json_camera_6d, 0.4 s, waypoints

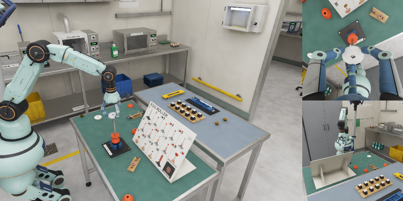R -222 79 1185, 0 88 48, -43 43 -79, 53, tips 0 -31 146, 28 17 146, -33 20 146. Base. Camera 902, 1 -88 -48
{"arm": {"position": [-0.222, 0.079, 1.185], "rotation": [0.902, 0.203, -0.380, -0.431, 0.432, -0.792], "gripper": 0.053, "thumb": [0.000, -0.031, 0.146], "index": [0.028, 0.017, 0.146], "middle": [-0.033, 0.020, 0.146]}, "base": [0.000, 0.000, 0.000]}

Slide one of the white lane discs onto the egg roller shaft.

{"arm": {"position": [-0.222, 0.087, 1.191], "rotation": [0.903, 0.203, -0.378, -0.429, 0.432, -0.793], "gripper": 0.038, "thumb": [0.000, -0.025, 0.145], "index": [0.019, 0.014, 0.143], "middle": [-0.025, 0.014, 0.144]}, "base": [0.000, 0.000, 0.000]}
